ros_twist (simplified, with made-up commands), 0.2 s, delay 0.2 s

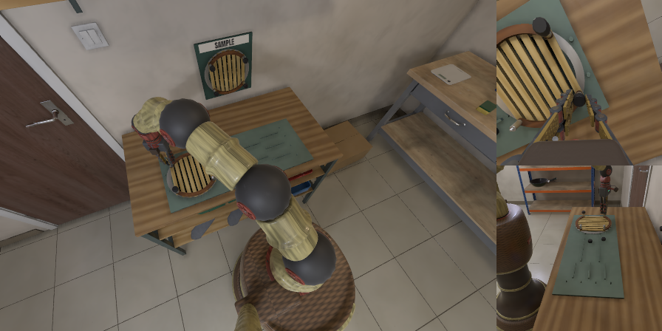R 690 310 75, 1 0 -100, 44 90 1, 27. Camera 42 169 938, 46 -21 -86, -41 -91 1

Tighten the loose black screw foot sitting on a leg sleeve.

twist: {linear: {x: 0.000, y: -0.002, z: 0.000}, angular: {x: 0.02, y: 0.02, z: -2.08}}
gripper: {position: 0.021}
